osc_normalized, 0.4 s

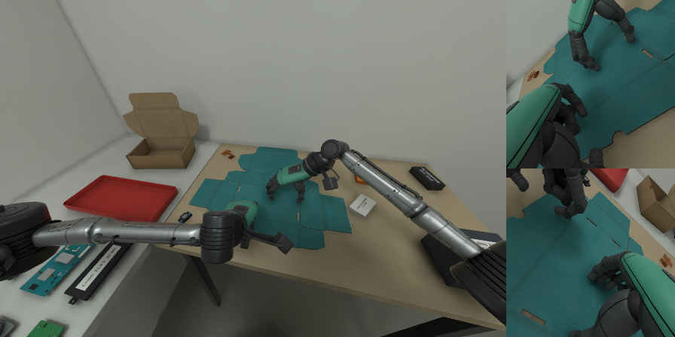R 553 -41 17, 2 1 -100, 8 100 1, 73, tips 14 3 124, 20 89 125, 4 93 125, -12 90 122, -28 92 108. L 425 60 23, 11 -1 -99, -99 10 -11, 28, tips 16 -17 107, 16 -77 108, 6 -44 74, -10 -41 66, -22 -39 60. Base. Head 7 29. Camera 171 12 450, 77 11 -63, 12 -99 -2

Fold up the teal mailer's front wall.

[0.000, 0.000, 0.000, 0.000, 0.000, 0.000, -0.15, 0.000, 0.000, 0.000, 0.000, 0.000, 0.000, 0.006, -0.007, -0.006, 0.000, 0.000, 0.000, 0.000, 0.000, 0.000, 0.003, -0.001, -0.100, 0.000, 0.000, 0.000, 0.42, 0.000, 0.000, 0.000, 0.000, 0.000, 0.000, 0.000, 0.000, 0.000, 0.000, 0.000, 0.000, 0.000, 0.000, 0.000, 0.000, 0.000, 0.000, 0.000, 0.000]
